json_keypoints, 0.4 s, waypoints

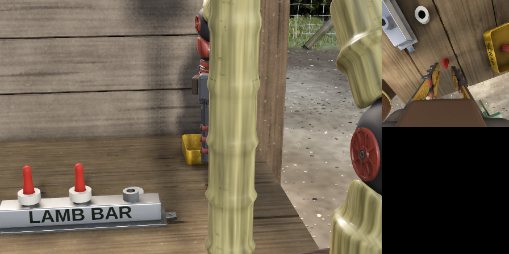R 713 210 105, 0 0 -100, 97 -22 0, 32. Camera -577 209 604, 94 4 -33, 4 -100 0
{"arm": {"points": [713.2, 210.5, 224.6, 687.6, 216.2, 104.7, 738.0, 204.7, 104.6]}}

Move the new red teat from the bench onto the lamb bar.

{"arm": {"points": [715.4, 211.9, 179.2, 689.8, 217.7, 59.3, 740.2, 206.1, 59.1]}}
